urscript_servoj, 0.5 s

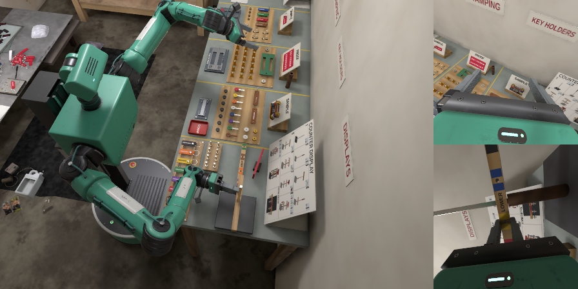R joints 96 29 -125 117 -6 -98 31, 662 -149 145, 99 -17 0, 0 0 -100, 21. L joints 130 69 -99 110 62 -81 -121, 627 449 448, 81 29 -51, 34 -94 0, 110. Torso joints 573. Base. Camera 651 -632 1299, -8 51 -85, 98 17 1
servoj([1.6791, 0.5038, -2.1862, 2.0348, -0.1083, -1.7027, 0.5463]) # right
rq_move(205) # right
servoj([2.2709, 1.1958, -1.7338, 1.9212, 1.0812, -1.4109, -2.1086]) # left
rq_move(0) # left
set_torso([0.573])
set_base([0.000, 0.000, 0.0000])

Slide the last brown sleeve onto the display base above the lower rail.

servoj([1.6691, 0.5039, -2.1776, 2.0341, -0.1114, -1.7077, 0.5397]) # right
rq_move(173) # right
servoj([2.2706, 1.1946, -1.7341, 1.9195, 1.0816, -1.4108, -2.1091]) # left
set_base([0.000, 0.000, 0.0002])
